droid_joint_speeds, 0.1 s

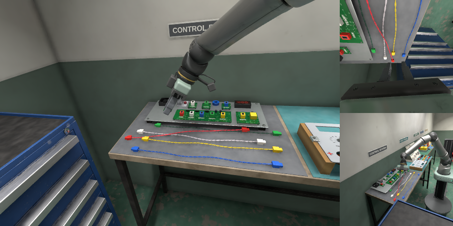R joints 47 30 5 91 36 46 -76, 557 -353 148, 53 13 -84, -19 98 4, 28. Torso joints 431. Base. Camera 384 162 438, 27 -83 -49, -96 -25 -10

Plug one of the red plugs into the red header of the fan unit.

[0.13, 0.51, 0.42, -0.31, 0.49, -0.37, -0.57, 0.74, 0.000, 0.000, 0.000, 0.00]
